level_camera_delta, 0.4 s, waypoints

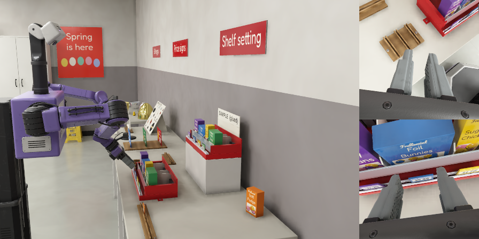R -245 523 1628, 65 74 15, 23 0 -97, 49. L -365 380 1961, 60 71 -37, -53 0 -85, 20. Base. Camera 628, 0 18 98, 100 0 0

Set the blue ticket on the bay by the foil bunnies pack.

R479458496500500500500 L500500500 B500500500
